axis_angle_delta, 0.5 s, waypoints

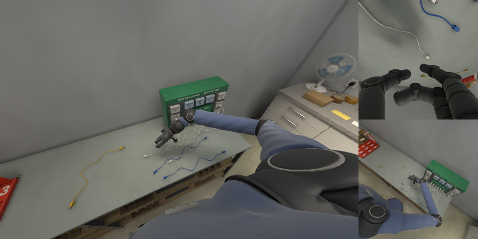R 644 -81 139, 26 57 -78, -70 66 25, 0, tips 0 -29 170, 15 13 178, -15 -25 119. Base. Head -24 47. Camera 129 -40 926, 62 -27 -73, -40 -92 0

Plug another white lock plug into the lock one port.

position: -0.2 10.1 -7.6; rotation: 0.21 0.21 0.95 20.9; thumb: 0.0 -0.1 0.0; index: 0.0 -0.1 0.0; middle: 0.0 0.0 0.0
base: 0.0 0.0 0.0
